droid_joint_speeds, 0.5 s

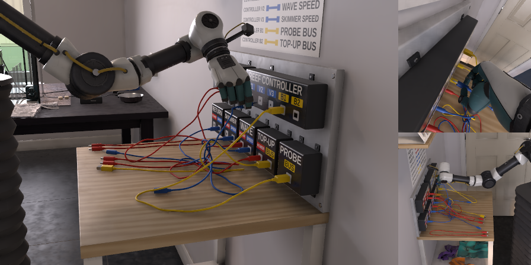R joints 42 22 65 -24 -104 103, 521 -532 177, 23 -13 -96, -49 -87 0, 0, tips 18 36 106, 18 56 108, 7 45 63, -11 43 56, -22 42 51. Torso joints 406. Base. Camera -236 -1115 373, 69 67 -26, 70 -72 1

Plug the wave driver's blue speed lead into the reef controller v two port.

[0.03, -0.01, -0.08, -0.03, 0.03, 0.04, 1.00, 0.000, 0.000, 0.000, 0.000, 0.000, 0.000, 0.000, 0.000, 0.000, 0.000, 0.000, 0.000, 0.000, 0.000, 0.000, 0.000, 0.000, 0.000, 0.000]
